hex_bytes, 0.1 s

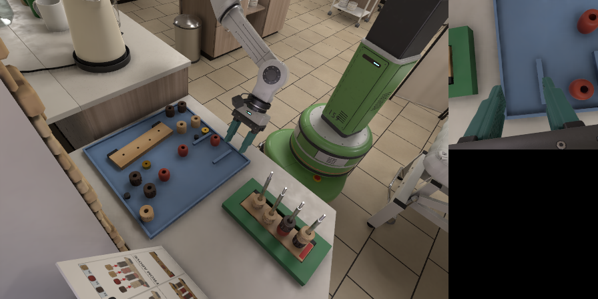R 97 558 488, -34 87 -36, -73 0 69, 48. Base. Camera 1366, 8 77 64, 99 -11 0

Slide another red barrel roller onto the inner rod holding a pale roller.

7DC9158177F67FF8157C9800800800
